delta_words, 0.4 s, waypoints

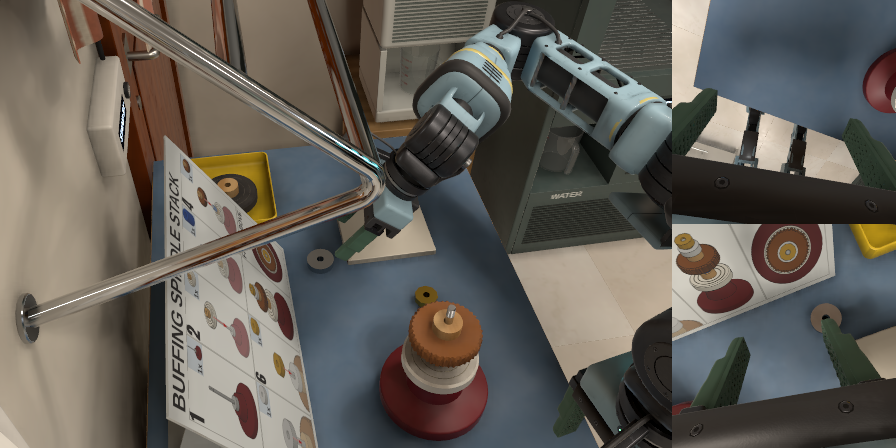R 24 696 652, -57 82 0, -2 -1 100, 64. L 239 552 226, 0 100 0, -34 0 94, 110. Base. Camera 828, 1 72 69, 100 -2 0

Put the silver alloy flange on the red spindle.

R left 36 down 64 away 52 ccw 6 L right 0
